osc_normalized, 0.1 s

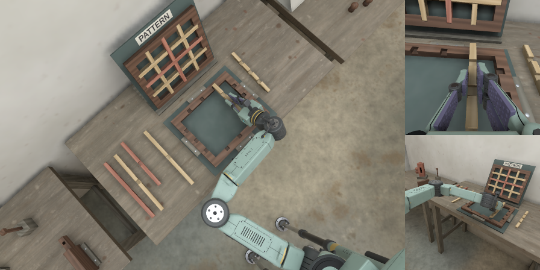R 835 -253 62, 84 -2 -54, 2 -100 7, 15. Base. Camera 655 91 1162, 14 -14 -98, -70 -72 0

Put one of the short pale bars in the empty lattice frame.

[-0.005, 0.004, -0.012, -0.044, -0.001, 0.002, 1.00, 0.000, 0.000, 0.000]
